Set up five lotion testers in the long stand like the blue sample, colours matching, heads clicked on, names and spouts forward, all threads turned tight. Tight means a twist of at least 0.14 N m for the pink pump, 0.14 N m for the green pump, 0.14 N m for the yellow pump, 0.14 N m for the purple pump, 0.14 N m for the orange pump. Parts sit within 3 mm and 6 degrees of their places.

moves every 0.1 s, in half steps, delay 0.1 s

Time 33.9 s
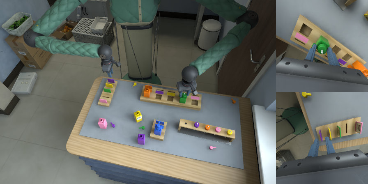C555 R436758469500600500477500403024e316698506 L559764425500600500403500476037e653684506

L497498501500386500500e493518497
L497496501500386500500
L499496502498386499500
L499498502500390500500
L499498502500390500500
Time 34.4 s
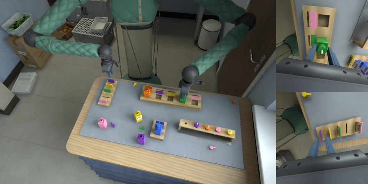C555 R436758469500600500477500403024e316698506 L559764425500600500472499404037e652688508

L499496502500388500500
L499498504500388500500e489520496
L497496503500388500500
L497496503500388500500
L499496502500386500500
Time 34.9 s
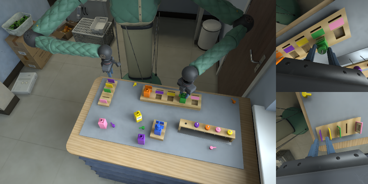C555 R436758469500600500477500403024e316698506 L559764425500600500568500427037e651693510

L499498502500390500500
L497498501500388500500e486524497
L497498503500388500500
L499496502500388500500
L499498504500388500500
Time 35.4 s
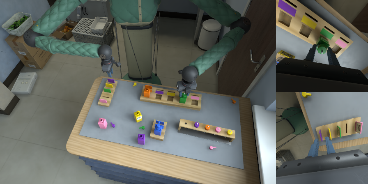C555 R436758469500600500477500403024e316698506 L558764425500600500598500521037e650698512

L499496502500390500500e485528499
L499496502500390500500
L499498502500388500500
L497498503500386500500
L499498502500390500500e482530502
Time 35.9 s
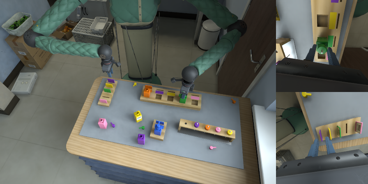C555 R436758469500600500477500403024e316698506 L559764425500600500533500594037e648706515

L499496502500402500500
L499496502500422500482
L499498504500452500500
L499498502499480497500
hold
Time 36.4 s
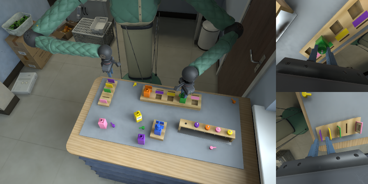C555 R436758469500600500477500403024e316698506 L559764425499600500465500594026e645711517

L497496501500504500500
L499496502500532500500
L499496502498570499490
L499496502498598499500e507474481
L499496502500610500500
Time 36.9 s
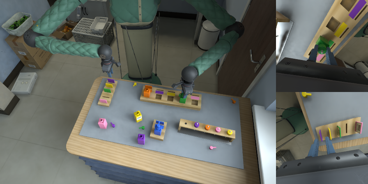C555 R436758469500600500477500403024e316698506 L558764425500600500499500600026e646710516

L499496502500612500500
L499496502500614500500
L499498502499616502500e503474482
L499496502500616500500
L497496501500614500500
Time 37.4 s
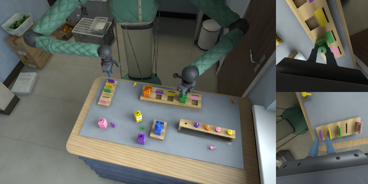C555 R436758469500600500477500403024e316698506 L559764425500600500586500551026e649702513

L497496503500614500500
L499496504500616500500
L499498504500614500500e500480483
L499496502500618500500
L499496502500618500500
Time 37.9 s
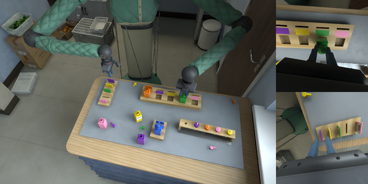C555 R436758469500600500477500403024e316698506 L559765425500600500587500450026e651696511

L499496504500614500500
L499498504500614500500
L499496504501614498500
L499496504501616498500e495482479
L499496502501614498500
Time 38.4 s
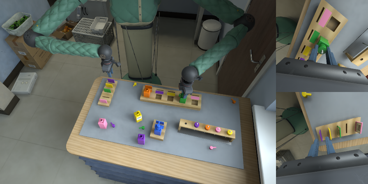C555 R436758469500600500477500403024e316698506 L558765425500600499499499400026e652691509

L499496502503616499500
L499496502500616500500
L499496502500616500500
L499496502500616500500
L499496502501618498500e494484481
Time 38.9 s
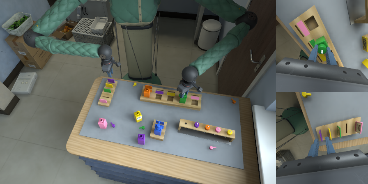C555 R436758469500600500477500403024e316698506 L558765425499600500412499452026e652686507

L499496502499614497500
L499496502500606500490
L499496504500588500500
L499496504500558500500
L499496502500526500500
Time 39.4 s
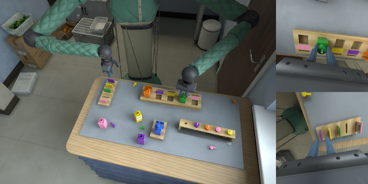C555 R436758469500600500477500403024e316698506 L558765425500600500408500538028e653682505

L499496502
hold
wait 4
L501496503
hold
hold
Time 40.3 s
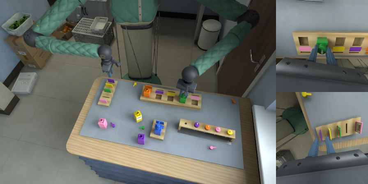C555 R436758469500600500477500403024e316698506 L559765425500600500410499543027e653682505

L501496503498502499510
hold
hold
L501496503501502498500
hold
